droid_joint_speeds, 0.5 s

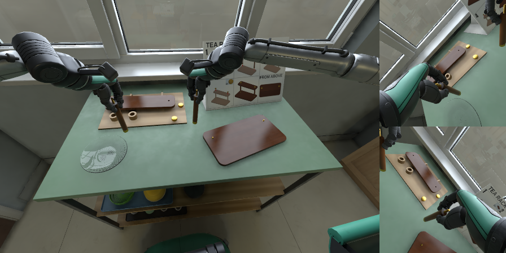R joints 101 54 -93 113 66 -63 48, 534 -128 177, 0 0 -100, 95 30 0, 11, tips 16 33 124, 24 58 125, 6 60 125, -10 43 56, -22 42 51. L joints 104 55 -96 113 67 -61 48, 533 134 179, 1 0 -100, -95 30 -1, 10, tips 15 -33 124, 24 -55 125, 6 -61 125, -10 -43 56, -22 -42 51. Torso joints 243. Base. Head -11 41. Camera 136 -16 493, 65 -15 -75, -20 -98 3

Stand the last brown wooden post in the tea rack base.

[0.00, 0.00, 0.00, 0.00, 0.00, 0.00, 0.00, 1.00, -0.003, -0.001, 0.000, 0.000, 0.000, 0.000, 0.000, 0.000, 0.000, 0.000, 0.000, 0.000, 0.000, 0.000, 0.000, 0.00, 0.00, 0.00, 0.00, 0.00, 0.00, 0.00, 1.00, 0.000, 0.000, 0.000, 0.000, 0.000, 0.000, 0.000, 0.000, 0.000, 0.000, 0.000, 0.000, 0.000, 0.000, 0.000, 0.000, -0.032, -0.253, 0.130, 0.00, 0.00]
